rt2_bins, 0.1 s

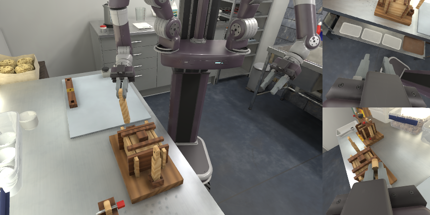R 388 -391 236, 88 -1 -47, -6 -99 -9, 14. L 396 205 273, 31 -59 -75, -89 -46 0, 36. Base. Camera 1088 -285 673, -81 7 -58, 5 100 4

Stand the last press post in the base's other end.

0 129 134 126 124 123 149 254 128 128 128 128 128 128 158 128 128 128
